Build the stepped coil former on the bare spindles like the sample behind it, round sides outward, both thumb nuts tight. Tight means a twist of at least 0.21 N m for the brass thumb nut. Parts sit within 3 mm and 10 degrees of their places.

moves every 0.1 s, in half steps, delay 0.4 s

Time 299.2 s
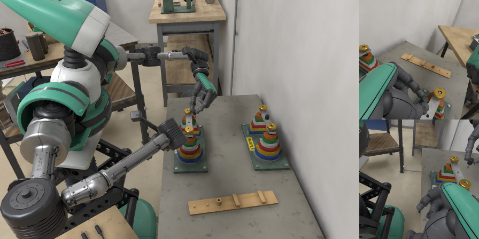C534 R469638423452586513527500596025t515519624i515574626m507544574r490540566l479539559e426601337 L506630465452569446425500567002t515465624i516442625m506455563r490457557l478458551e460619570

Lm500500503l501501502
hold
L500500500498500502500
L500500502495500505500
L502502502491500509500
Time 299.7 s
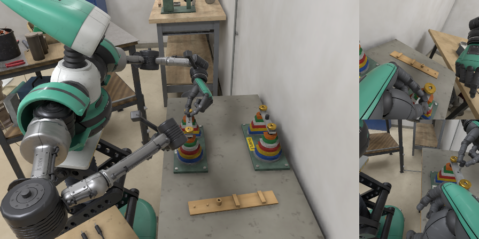C534 R469638423452586513527500596025t515519624i515574626m507544574r490540566l479539559e426601337 L502632465444559442428500569002t515465625i516441625m506456566r490458559l479459553e457624571

L502504502489502512500e496506501
L500506502489502512500
L501506504493500507500
L500506502497500505500
hold
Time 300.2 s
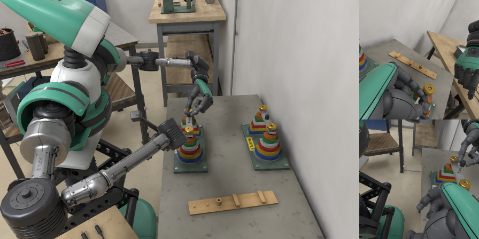C534 R469638423452586513527500596025t515519624i515574626m507544574r490540566l479539559e426601337 L503632465442555440428500569002t515465625i516440625m506456567r490458559l479459554e456625571

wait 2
L498500500
hold
L498502500
L500504500
L500504500
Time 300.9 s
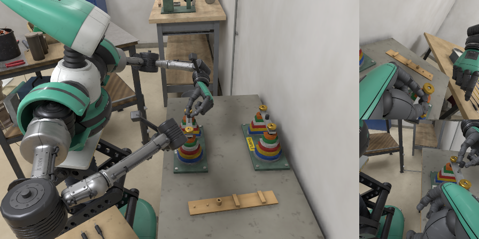C534 R469638423451586513527500596025t515519624i515574626m507544574r490540566l479539559e426601337 L503633466438548438429499570002t515465625i516440625m506456567r490458559l479459554e456626570

L500504500
hold
hold
hold
L500504500
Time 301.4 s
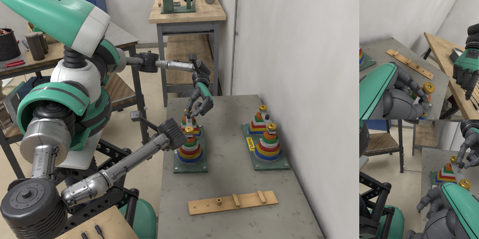C534 R469638423452586513527500596025t515519624i515574626m507544574r490540566l479539559e426601337 L502634466438548438429499570002t515465625i516440625m506456567r490458559l479459554e455626571

L500508500
L500512500
L500512500
L500512500
L500512500
L500510500
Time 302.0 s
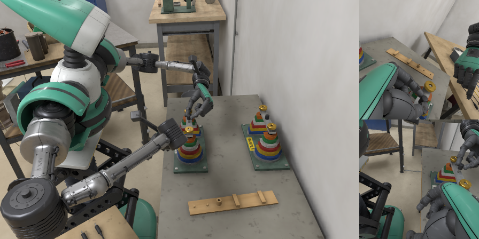C534 R469638423452586513527500596025t515519624i515574626m507544574r490540566l479539559e426601337 L502635466438548438429499570002t515465625i516440625m506456567r490458559l479459554e455627570

hold
hold
L498500500
hold
hold
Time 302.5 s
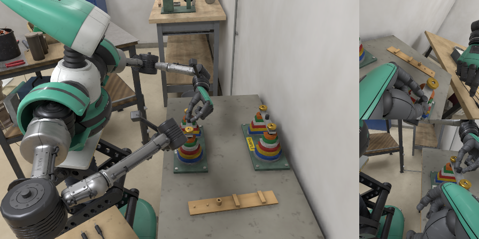C534 R469638423452586513527500596025t515519624i515574626m507544574r490540566l479539559e426601337 L502639466438548438429499570002t515465625i516440625m506456567r490458559l479459554e455628570

Lt501497499m500500501r500500501l500500501
Lt500499500i500501500r500500501
Lt500501500i500499500m500500499r500500499l500500499
Lt500501500i500498500m500500499r500500499l500500499
Lt500502500i500498500
Lt500503500i499497500
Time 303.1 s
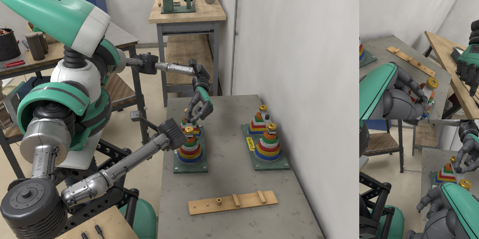C534 R469638423452586513527500596025t515519624i515574626m507544574r490540566l479539559e426601337 L502639466438548438429499570002t515465625i516441625m507456567r490458560l479459554e454628570

Lt500507500i499494500m500500501r500500501l500500501
Lt500507500m500501503r500500502l501501502
Lm500501504r499500503l501502503
Lm500501504r499500503l501502503
Lm500501503
Lm500500502r500500502l500500502
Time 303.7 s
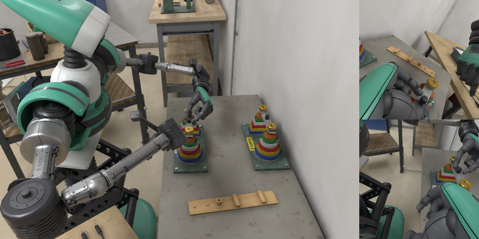C534 R469638423452586513527500596025t515519624i515574626m507544574r490540566l479539559e426601337 L502639466438548438429499570008t514469625i515437625m507456567r490458559l478459554e454628570

L502496500m500500502r500500502
L507486507
L514476514t500502500i500498500m499499502r500501501l500500501
L519466522504500497500r500501501
L524458525507500493500t501502500
L528450528514500486500t501504500i500496500r500501501
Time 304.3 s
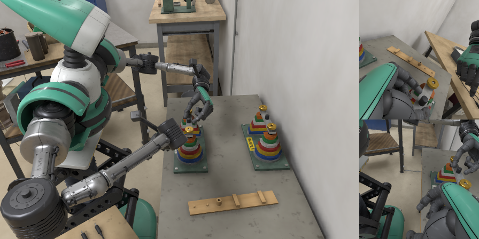C534 R469638423452586513527500596025t515519624i515574626m507544574r490540566l479539559e426601337 L503638466438548438429499570014t514474625i515432625m507457573r490458564l479461558e455628570

L530446530519500479500t501502500i500498500
L530444530519500479500t500506500i500494500
L530448530516500484500t500501500i500499500
L523460523511500490500t500505500i500496500
L516474516
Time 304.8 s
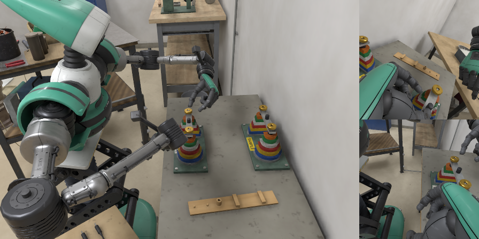C534 R469638423451586513527500596025t515519624i515574626m507544574r490540566l479539559e426601337 L508630471441554440428499570018t515477625i515430625m506456574r490459565l478461559e457623571

L507486507i500497500
hold
hold
hold
hold
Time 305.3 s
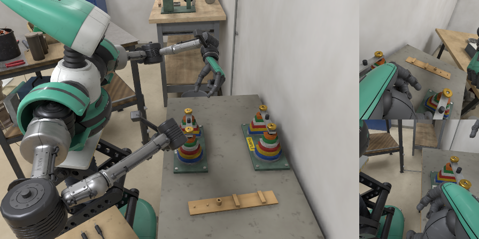C534 R469638423451586513527500596025t515519624i515574626m507544574r490540566l479539559e426601337 L515618479448568448428499569027t515483625i515424625m506456574r490460566l478461559e461616570

hold
hold
hold
hold
hold
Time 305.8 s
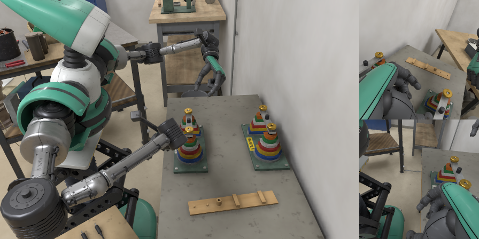C534 R469638423452586513527500596025t515519624i515574626m507544574r490540566l479539559e426601337 L515618479448567448428499570029t515483625i515423625m506456574r490460566l478461559e461615570

hold
hold
hold
